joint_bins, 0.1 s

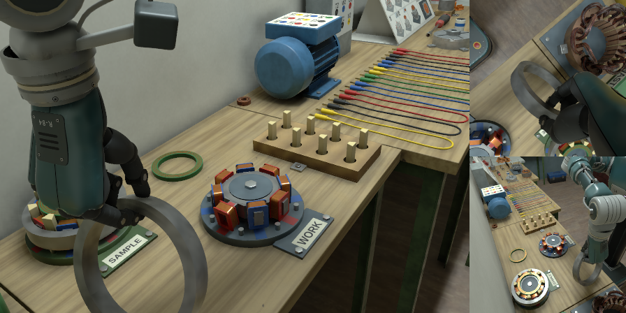R joints 107 -19 -102 57 111 -88 -30, 474 217 174, 14 -63 -76, -17 74 -65, 0, tips 15 42 122, 16 62 127, 7 45 63, -10 42 57, -22 41 51. Torso joints 606. Base. Camera 180 419 418, 54 -66 -51, -79 -60 -6

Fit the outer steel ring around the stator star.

124 139 137 140 119 121 129 0 128 128 128 128 128 128 128 128 128 128 128 128 128 128 128 128 128 128 128
